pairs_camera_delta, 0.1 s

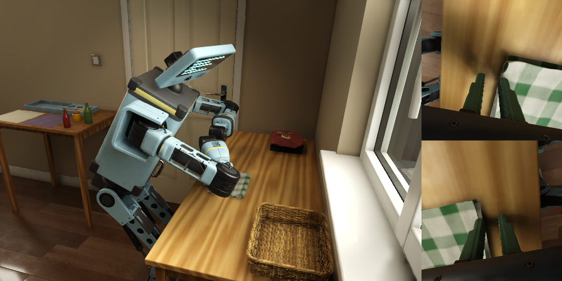R -17 207 1424, -2 93 36, -97 -11 22, 21. L 26 155 1558, -3 93 36, 96 13 -24, 21. Base. Camera 1508, 3 -93 -37

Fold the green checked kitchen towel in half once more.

R: position x=-2 y=-8 z=-2 grip=+3 | L: position x=-2 y=-7 z=-2 rotation rx=+0.1 ry=+0.0 rz=+0.0 grip=+3
